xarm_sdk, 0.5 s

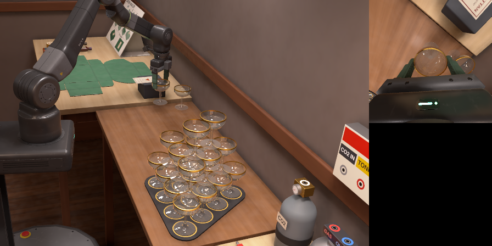R 544 376 147, 0 0 -100, 64 77 0, 81. Base. Camera 288 -1489 908, 18 87 -45, 98 -17 6
arm.set_servo_cartesian([543.6, 375.9, 146.9, 180.0, 0.0, 140.4])
arm.set_gripper_position(622)
base.move(0.0, 0.0, 0.0)

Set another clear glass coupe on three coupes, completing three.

arm.set_servo_cartesian([536.7, 257.8, 199.2, 180.2, 0.1, 140.4])
arm.set_gripper_position(593)
